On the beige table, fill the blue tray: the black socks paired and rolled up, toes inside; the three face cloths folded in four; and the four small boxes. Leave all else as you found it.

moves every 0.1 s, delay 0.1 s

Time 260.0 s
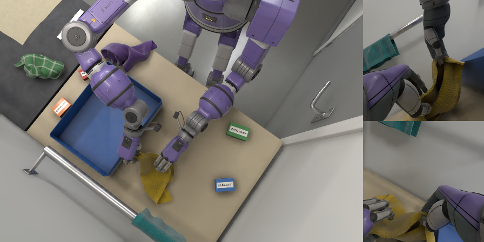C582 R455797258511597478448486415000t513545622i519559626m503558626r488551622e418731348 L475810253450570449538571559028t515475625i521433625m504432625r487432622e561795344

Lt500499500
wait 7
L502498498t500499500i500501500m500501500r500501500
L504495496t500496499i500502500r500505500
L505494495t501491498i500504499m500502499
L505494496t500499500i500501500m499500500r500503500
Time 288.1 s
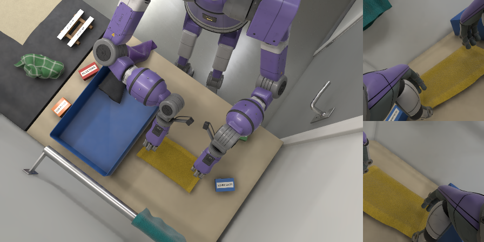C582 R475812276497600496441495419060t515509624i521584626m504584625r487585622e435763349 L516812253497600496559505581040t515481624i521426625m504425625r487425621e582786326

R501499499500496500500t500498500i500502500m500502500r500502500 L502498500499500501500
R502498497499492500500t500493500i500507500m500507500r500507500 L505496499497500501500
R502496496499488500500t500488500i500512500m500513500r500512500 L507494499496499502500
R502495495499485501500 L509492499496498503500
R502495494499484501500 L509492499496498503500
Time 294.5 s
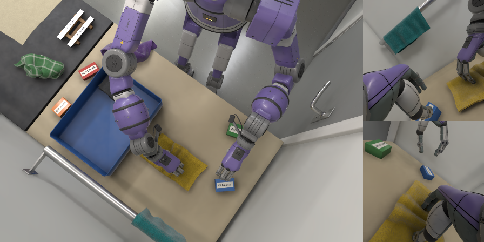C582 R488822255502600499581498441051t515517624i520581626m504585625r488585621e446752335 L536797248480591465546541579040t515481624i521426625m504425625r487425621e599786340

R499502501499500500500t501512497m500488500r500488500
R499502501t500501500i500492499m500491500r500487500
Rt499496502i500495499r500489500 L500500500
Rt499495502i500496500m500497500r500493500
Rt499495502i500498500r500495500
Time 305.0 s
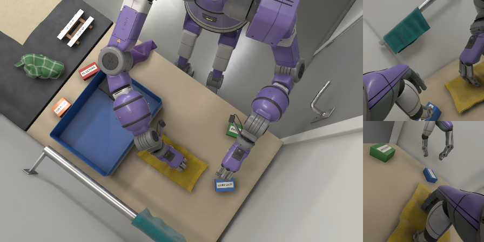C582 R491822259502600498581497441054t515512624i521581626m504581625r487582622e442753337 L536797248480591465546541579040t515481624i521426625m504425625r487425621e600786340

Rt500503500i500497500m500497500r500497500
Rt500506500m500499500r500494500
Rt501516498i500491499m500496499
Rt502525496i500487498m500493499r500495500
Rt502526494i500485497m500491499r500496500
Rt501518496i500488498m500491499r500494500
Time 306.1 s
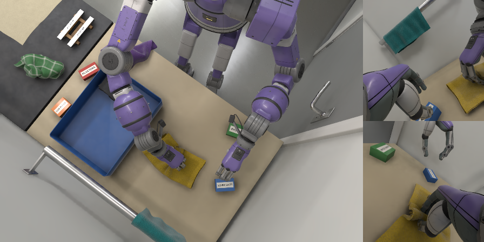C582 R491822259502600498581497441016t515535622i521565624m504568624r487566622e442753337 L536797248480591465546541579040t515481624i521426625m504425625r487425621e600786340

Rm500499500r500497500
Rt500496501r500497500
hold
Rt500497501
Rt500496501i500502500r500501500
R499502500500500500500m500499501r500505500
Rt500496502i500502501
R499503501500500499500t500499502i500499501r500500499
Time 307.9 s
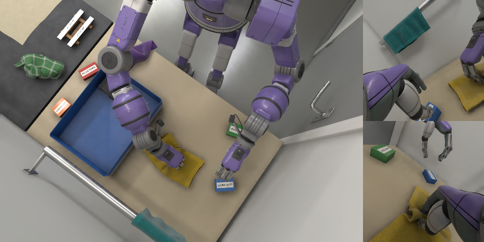C582 R491822259505600496581494441007t515538622i520561624m504561624r487559622e441754338 L536797248480591465546541579040t515481624i521426625m504425625r487425621e600786340

Rm500492497
Rt503525489i499484495r500498500
Rm500492497
Ri499484494m500491497
Rt503526488i499484494r500498500
R499500501i499483494m500491497
R499498501t503527488
R499496501r500498499
R500492500i499483493m501491496r500498499
R500488500t503528487m501490496r500497499
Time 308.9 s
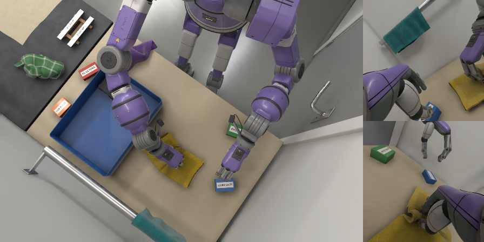C582 R491821259505600496581494441007t515538623i521559625m504559625r487556622e441754338 L536797248480591465546541579040t515481624i521426625m504425625r487425621e600786340

R500486500
R500484500t503528487e493489499
R500483500e493488499
R500482500e493490499
R500484500e494492500
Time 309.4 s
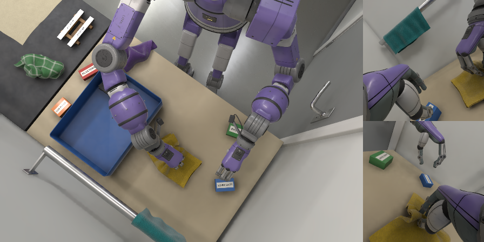C582 R491813259505600496581494441006t516538623i522559625m504559625r487554622e437749338 L536797248480591465546541579040t515481624i521426625m504425625r487425621e600786340

R500490500e497495500
Re499498500
hold
hold
hold
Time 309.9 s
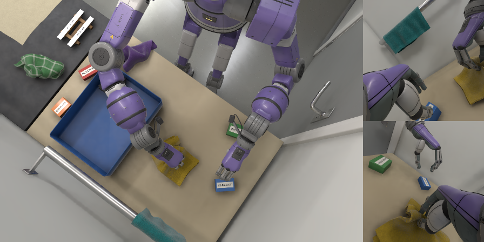C582 R491809259505600497581494441006t516538624i522559625m504559625r487554622e436747338 L536797248480591465546541579040t515481624i521426625m504425625r487425621e600786340

hold
R500495500
R500489500
R500483500
R500482500
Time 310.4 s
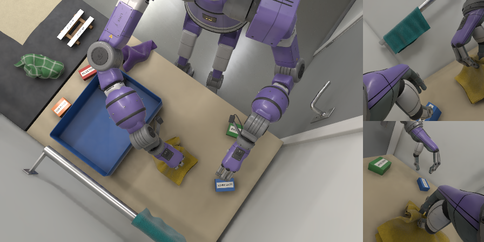C582 R491805259505600497581494441006t516538624i522559625m504559625r487554622e435746338 L536797248480591465546541579040t515481624i521426625m504425625r487425621e600786340

R500481500
R499481500
R499481500
R500482500
R501483500e497488499
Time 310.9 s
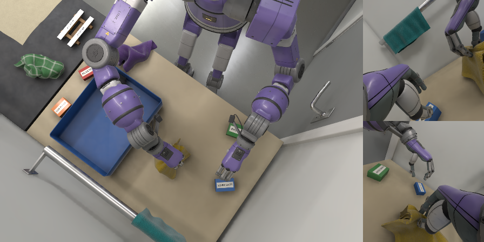C582 R491796259505600496581494441006t516538624i522559625m504559625r487554622e433741338 L536797248480591465546541579040t515481624i521426625m504425625r487425621e600786340

R501484500
R500485499
R500489500
R500493500
R500497500
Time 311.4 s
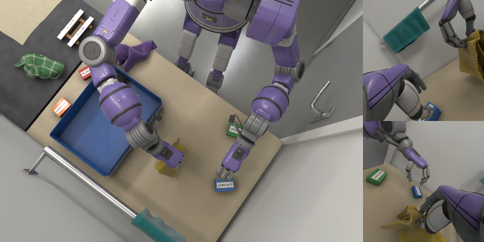C582 R491788259505600496581494441006t516538624i522559625m504559625r487554622e432736337 L536797248480591465546541579040t515481624i521426625m504425625r487425621e600786340

hold
hold
hold
hold
hold
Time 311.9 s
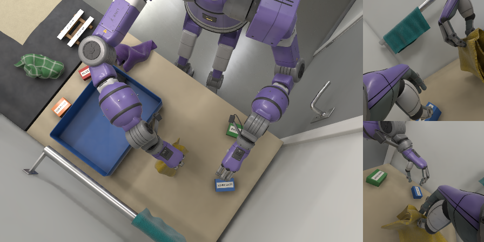C582 R491787259505600497581494441006t516538624i522559625m504559625r487554622e431736337 L536797248480591465546541579040t515481624i521426625m504425625r487425621e600786340

hold
hold
hold
hold
hold
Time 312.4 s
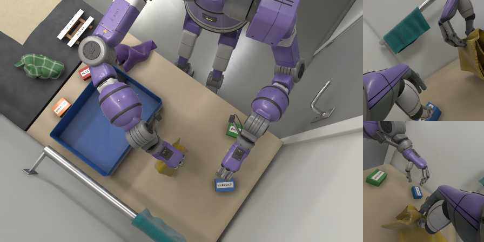C582 R491787259505600497581494441006t516538624i522559625m504559625r487554622e431736337 L536797248480591465546541579040t515481624i521426625m504425625r487425621e600786340

hold
hold
hold
hold
hold
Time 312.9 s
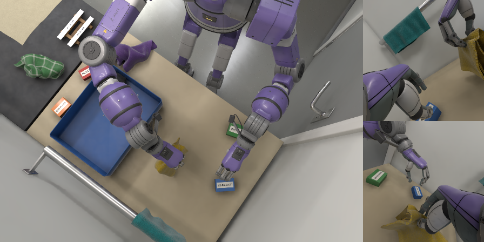C582 R491787259505600497581494441006t516538624i522559625m504559625r487554622e431736337 L536797248480591465546541579040t515481624i521426625m504425625r487425621e600786340

hold
hold
hold
hold
R496493501499503499500
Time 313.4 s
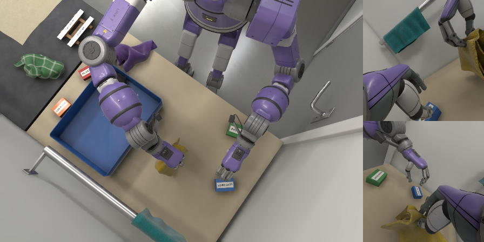C582 R491787259505600497581494441006t516538624i522559625m504559625r487554622e431736337 L536797248480591465546541579040t515481624i521426625m504425625r487425621e600786340

R491486503499506499500
R486479504499508499500
R484476504499510499500
R483474504499511499500
R481475506499511499500
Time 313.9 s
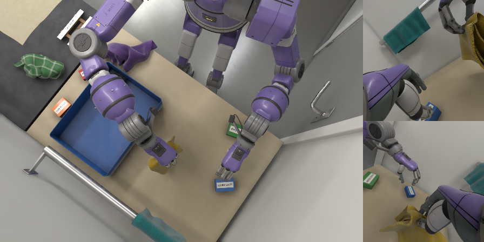C582 R485778261506600494572491431006t515538623i522559625m504559625r487554622e425732341 L536797248480591465546541579040t515481624i521426625m504425625r487425621e600786340

R479478506499512498500t504529487e482485516
R478482507499513498500i498483493
R477488508499513499500
R476492508498512500500i497482493m500490496
R476496508498512500500
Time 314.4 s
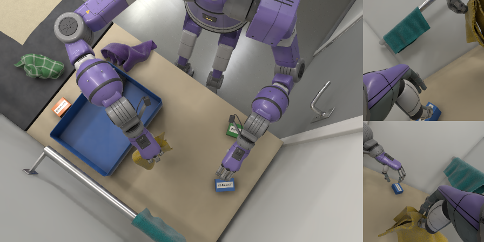C582 R473768264506599490554488417006t514538624i523559625m504559625r487554622e416726350 L536797248480591465546541579040t515481624i521426625m504425625r487425621e600786340

R475498508499513499500
R475499508499513499500r501498500
R474499508498513500500m501489495
R474499509498513500500
R474499509499513499500e490497519
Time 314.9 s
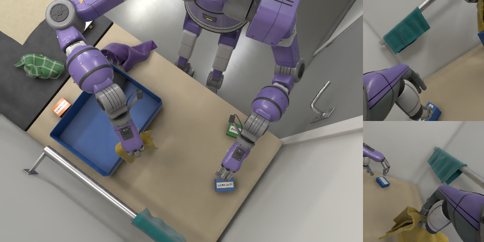C582 R459767268504599485533485407006t511538624i520558625m504559626r488554622e409725360 L536797248480591465546541579040t515481624i521426625m504425625r487425621e600786340

R474498508499513499500
R475498508498512500500
R475499509498513500500i500483493
R475499509498513500500r500498499
R475499508499513500500t508530486
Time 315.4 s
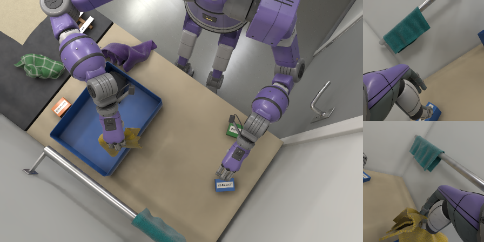C582 R445766273501598481509481402006t510538623i520557625m505559626r488554622e404725370 L536797248480591465546541579040t515481624i521426625m504425625r487425621e600786340

R474500508499513500500
R474500507498513500500
R473501507498513500500
R473502506498513500500
R472503506498513501500e497499511
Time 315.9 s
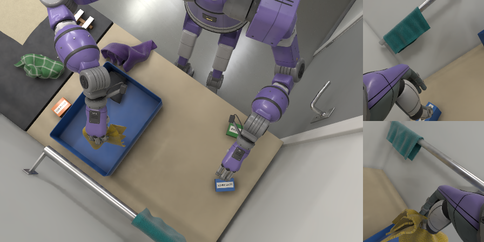C582 R431767277497598479486478403005t509538623i520557625m505559626r487554622e402726378 L536797248480591465546541579040t515481624i521426625m504425625r487425621e600786340

R471504506498512501500e497499511
R471504506497512501500e498501510
R471504505497513501500e499503508
R471503505498513502500e499502507
R472505505498513501500e499502506
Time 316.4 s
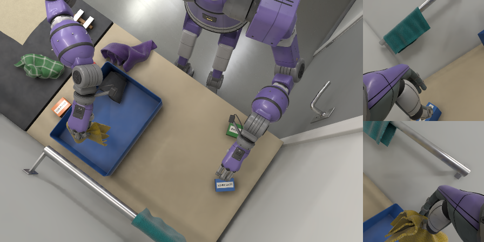C582 R415768280490596476464474411005t508538623i520556625m505560626r487555622e401726384 L536797248480591465546541579040t515481624i521426625m504425625r487425621e600786340

R471506504497513501500
R471508503497512501500
R474512501498510502500
R479519497498508502500
R484524493498505501500
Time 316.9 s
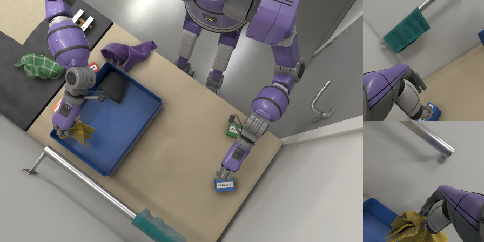C582 R400773281482595475447469421004t507538623i520556625m505559626r487555623e400728386 L536797248480591465546541579040t515481624i521426625m504425625r487425621e600786340

R488527491498502501500
R491528491
R494521493499501501500
R497514495
R499506497499500501500
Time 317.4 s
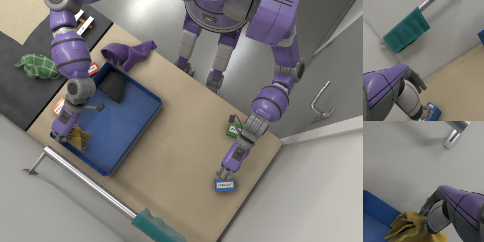C582 R394786277480594473444467424004t507538623i520555625m505560626r487555623e402735382 L536797248480591465546541579040t515481624i521426625m504425625r487425621e600786340

hold
R500500500
Re499496499
hold
hold
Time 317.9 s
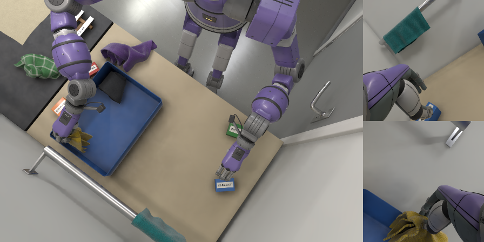C582 R394787276480594472445466424004t507538623i520555625m505560626r487555623e402735381 L536797248480591465546541579040t515481624i521426625m504425625r487425621e600786340

hold
hold
hold
hold
hold
hold
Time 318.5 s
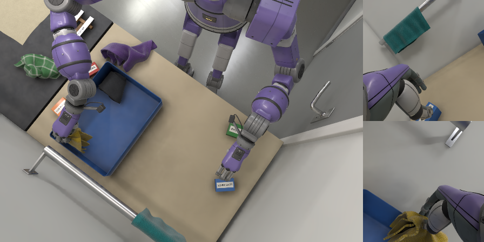C582 R394787276480594472445466424004t507538623i520555625m505560626r487555623e402735381 L536797248480591465546541579040t515481624i521426625m504425625r487425621e600786340

hold
hold
hold
hold
R500504501499500500500
R501509501
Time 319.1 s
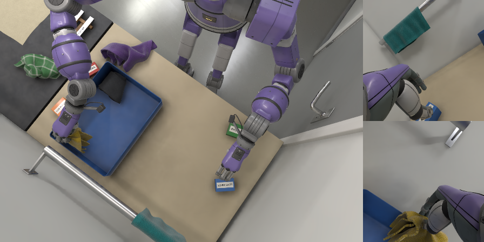C582 R394787276480594472445466424004t507538623i520555625m505560626r487555623e402735381 L536797248480591465546541579040t515481624i521426625m504425625r487425621e600786340

R502514502498500501500
R502516503497500502500
R504517506498500502500
R506515508498501502500
R507514509497501502500
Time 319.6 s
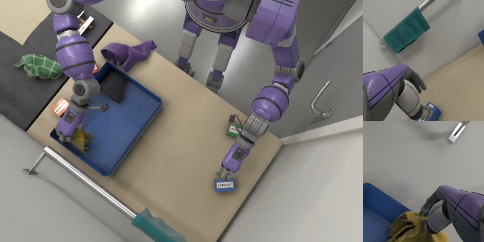C582 R395794278478593469446462425004t507538623i520556625m505560626r487555623e403739383 L536797248480591465546541579040t515481624i521426625m504425625r487425621e600786340

R507514509497500502500
R507513510
R507513510498500501500
R507513510498500502500
R507514510498500502500
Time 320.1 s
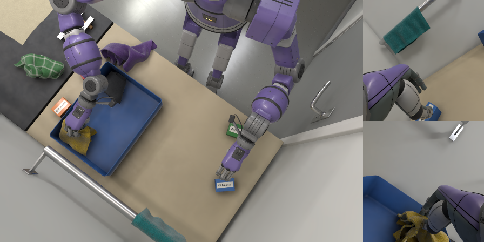C582 R399802283475591465447457427004t507539623i520556625m505560626r487555623e404743386 L536797248480591465546541579040t515481624i521426625m504425625r487425621e600786340

R507514510498500501500
R507514510498500501500
R508512510498500501500
R508512511e502504503
R508512511499500501500m500488495e502503503
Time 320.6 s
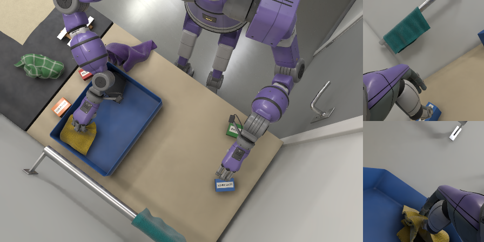C582 R403809288473589462448453428004t507539623i520556625m505560626r487555623e405747389 L536797248480591465546541579040t515481624i521426625m504425625r487425621e600786340

R508513510498500501500e502505503
R508514511499500501500i500484493
R507511510499500501500
R506509508499500501500
R504507505
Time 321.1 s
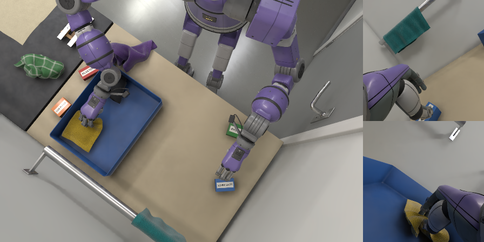C582 R407815294471587460449451429004t507539623i523555625m505560626r487554622e406749391 L536797248480591465546541579040t515481624i521426625m504425625r487425621e600786340

hold
R500501501
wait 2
R501501501t511529487i497485493
R502502502t510522492i497490496m499490496r500500499
R503501504t508504499i498501499m499499498r500507500
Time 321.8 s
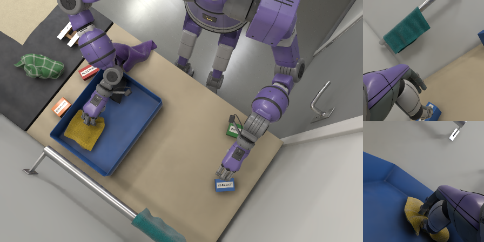C582 R408817295471587460449450430004t508539623i523555625m505560626r487554622e406750392 L536797248480591465546541579040t515481624i521426625m504425625r487425621e600786340

R503499504t508497501i498503500m499499499r500506499
R502498504t508490501i499509501m499505499r500511500
R502498504t507495501i499504501m500501500r500503500
R502497503t505491500i500509500m500507499r500506500
R502496502t502489500i500510500m500510500r500509500
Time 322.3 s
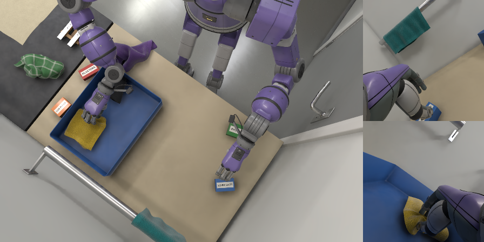C582 R410817298471587460449450430018t515530624i521563626m504563625r487564622e406750393 L536797248480591465546541579040t515481624i521426625m504425625r487425621e600786340

R502493503t499487500i500513500m500513500r500513500
R502490503i500509500r500511500
R502484503
R502479502
R503480499502500498500
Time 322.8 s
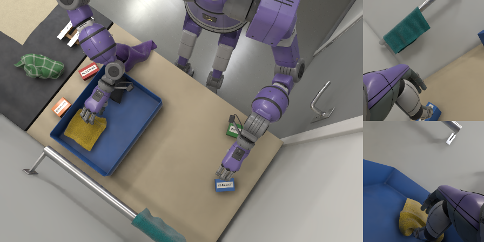C582 R411812299471587460449450430044t516517625i521576626m504576625r487577622e405748395 L536797248480591465546541579040t515481624i521426625m504425625r487425621e600786340

R504484496505500497500
R506482494507500495500
R507478493508500494500
R508477493509500493500e496485490
R508477493509500493500
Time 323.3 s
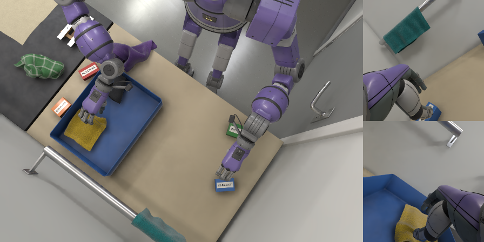C582 R414801297477592468446461426045t515517625i521577625m504577625r487578622e403743394 L536797248480591465546541579040t515481624i521426625m504425625r487425621e600786340

R506482495507500495500
R505488497505500497500
R502494498503500498500
hold
hold
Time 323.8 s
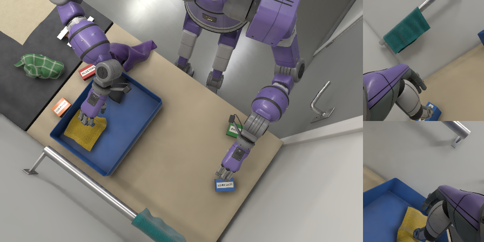C582 R417793296485597479443474422045t515517625i521577625m504577625r487578622e402738390 L536797248480591465546541579040t515481624i521426625m504425625r487425621e600786340

hold
R507495494t500498500i500502500m500503500r500502500 L495492496t500505500i500495500m500495500r500495500
R514488486 L490484491
R520482479i500502500m500502500 L485477487
R523479475 L481473485500501500500
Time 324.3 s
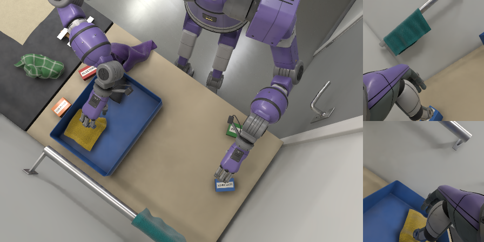C582 R420791293485597479443474422048t515515625i521578625m504579626r487579622e402738387 L534794246480591465546541579047t515484624i521422625m504422625r487422622e598786337

R525476473501500500500e509498464 L480470484
R525476473e510495463 L480471485
R526476473 L481470484
R524479476 L482472485500501500500
R515485484 L489480491
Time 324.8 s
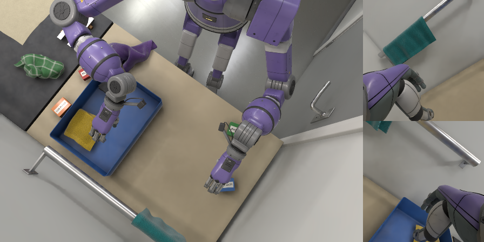C582 R433779279485597480443475422049t515515625i521579625m504579626r487579622e407738368 L523779238480591465547541579050t515485624i521421625m504420625r487421621e588782322

R504495495 L497494498
hold
R500500501
hold
hold
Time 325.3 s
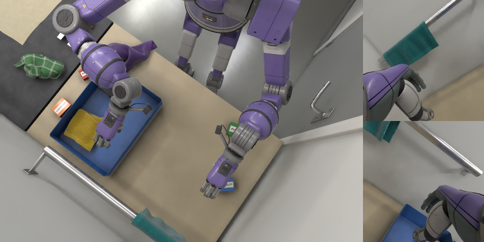C582 R437775275485597480443475422049t515515625i521579625m504579626r487579622e410737363 L520773235479591465547541578050t515485624i521421625m504420625r487421621e585780317

L500501499
R500501500
hold
hold
hold
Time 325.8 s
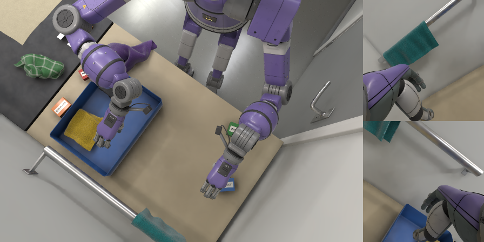C582 R437775275485597480443475422049t515515625i521579625m504579626r487579622e410738363 L520774235479591465547541578050t515485624i521421625m504420625r487421621e585780317

R510488490500500499500 L494486494501500500500
R519475480 L488472488501501499500
R521467476e516484469 L488465485501501499500
R520467478 L490467486502501499500
R518466482 L492467488502501499500
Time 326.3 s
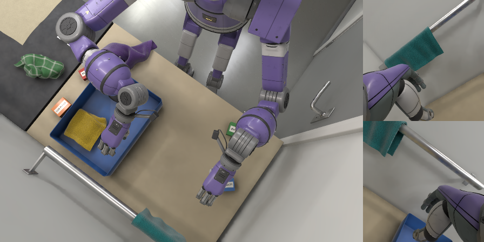C582 R444765267486597480443476422049t515515625i521579625m504579626r487579622e414734354 L516762230480592467548539578050t515486624i521421625m504420625r487421621e580774309

R517465483 L493466488502502498500
R517462482500500500500 L493464488503502498500
R517464482 L494465488503501498500
R517463482e520476479 L494465488502501499500
R516464482e520475481 L494465488502502499500
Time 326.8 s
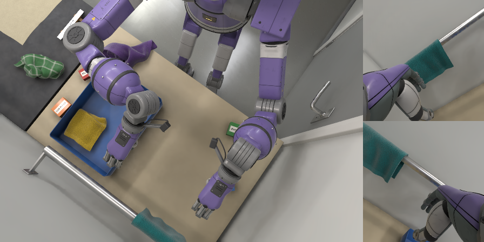C582 R454745257486597481443476422049t515515625i521579625m504579626r487579622e424725341 L512744224482594472552533579050t515486624i521421625m504420625r487421621e572759296

R517463482 L494464488502502498500
R517464482 L494465488502501498500
R517463482 L495465488502501499500
R517464483 L495465488502501499500
R517465483 L494465488502502498500
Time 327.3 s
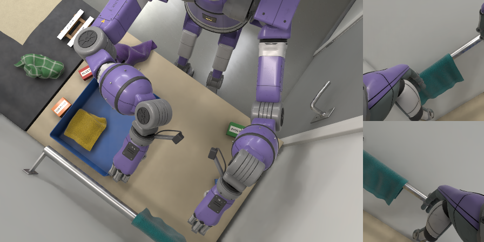C582 R463725247486597481443476421049t515515625i521579625m504579626r487579622e436712331 L510725217484596477555528579050t515486624i521421625m504420625r487421621e564741288

R515466483 L494467488502501498500
R512473487 L495474491501501499500
R509481491 L497483494
R504491496 L499492497500500500500
hold
